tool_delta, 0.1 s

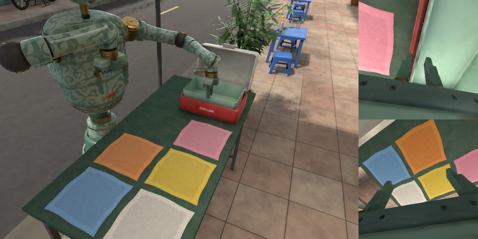R -251 462 863, 0 100 0, 65 0 76, 110. L 188 706 1223, 2 100 2, 44 -2 90, 26. Base. Camera 854, 1 59 81, 100 -2 0

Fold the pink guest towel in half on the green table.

R500500500 L501495465502501503500 B500500500
